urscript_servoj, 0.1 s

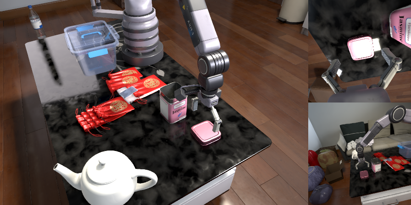R joints -41 69 64 -1 48 85, 437 372 508, 1 -1 -100, -68 -73 0, 92. Camera 944 411 1026, -70 -27 -67, -32 95 -5
servoj([-0.7122, 1.1990, 1.1114, -0.0246, 0.8311, 1.4782])
rq_move(1)

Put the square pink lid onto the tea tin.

servoj([-0.7312, 1.2379, 1.1039, 0.0032, 0.8062, 1.5059])
